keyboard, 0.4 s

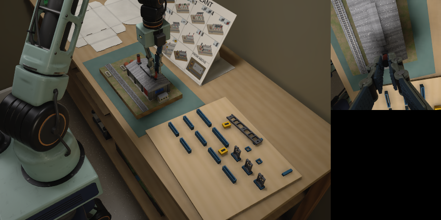R -52 731 887, -1 100 0, 84 1 54, 11. Base. Camera 871, -2 73 68, 100 2 0

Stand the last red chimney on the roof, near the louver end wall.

> f5 x11
